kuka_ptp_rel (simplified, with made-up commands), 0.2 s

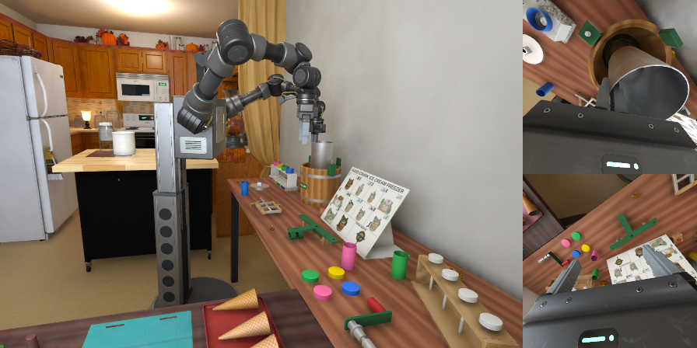R joints -34 140 41 99 -76 38 136, 494 -396 412, 0 0 -100, 0 100 0, 110. L joints 121 15 -131 75 -67 36 12, 622 230 316, 0 0 -100, 71 -70 0, 4. Torso joints 783. Base. Camera 385 -1447 519, -3 97 -22, 100 4 3

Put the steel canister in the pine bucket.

R: PTP_REL {A1 0.07, A2 0.02, A3 0.00, A4 -0.01, A5 -0.05, A6 0.06, A7 -0.03}
L: PTP_REL {A1 -5.53, A2 1.65, A3 2.71, A4 0.95, A5 0.50, A6 -6.04, A7 0.72}
L: GRIP(0.0)
